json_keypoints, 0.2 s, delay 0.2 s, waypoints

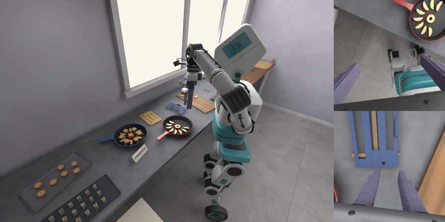R 351 -368 948, 0 1 -100, -58 -81 -1, 37. L 325 164 1294, 0 0 -100, 0 -100 0, 128. Base. Camera 328 895 1718, 14 -81 -57, -99 -17 0
{"right": {"points": [350.6, -368.9, 1068.4, 367.2, -344.3, 948.7, 333.9, -390.8, 948.2]}, "left": {"points": [325.5, 163.8, 1414.2, 325.4, 89.6, 1294.3, 325.4, 237.6, 1294.1]}, "base": [0.0, 0.0, 0.000]}

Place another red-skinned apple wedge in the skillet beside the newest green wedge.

{"right": {"points": [348.7, -492.1, 1067.3, 371.2, -472.8, 947.6, 327.5, -509.7, 947.1]}, "left": {"points": [325.5, 163.7, 1414.2, 325.5, 89.7, 1294.2, 325.5, 237.7, 1294.2]}, "base": [-0.7, 0.0, 0.000]}
